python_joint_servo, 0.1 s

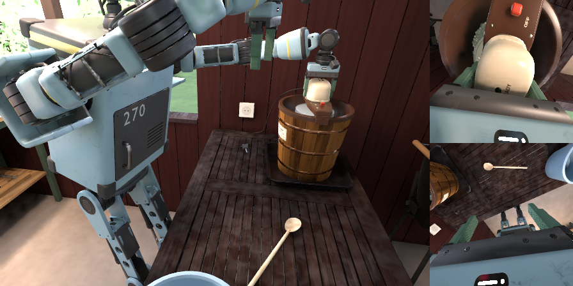R joints 125 -1 -73 64 -74 114 -108, 431 39 561, 0 0 -100, 0 -100 0, 110. L joints 101 49 -73 52 80 -103 -75, 556 510 358, -1 -1 -100, -97 -24 1, 88. Torso joints 502. Base. Camera 585 -594 675, -36 81 -47, 92 40 0
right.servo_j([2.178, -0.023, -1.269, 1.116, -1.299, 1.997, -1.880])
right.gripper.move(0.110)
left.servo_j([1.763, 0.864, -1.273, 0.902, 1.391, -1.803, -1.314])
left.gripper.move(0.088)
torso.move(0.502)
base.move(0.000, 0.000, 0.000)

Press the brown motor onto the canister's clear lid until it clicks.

right.servo_j([2.176, -0.021, -1.269, 1.120, -1.298, 1.996, -1.879])
left.servo_j([1.771, 0.859, -1.274, 0.893, 1.389, -1.815, -1.318])
left.gripper.move(0.078)
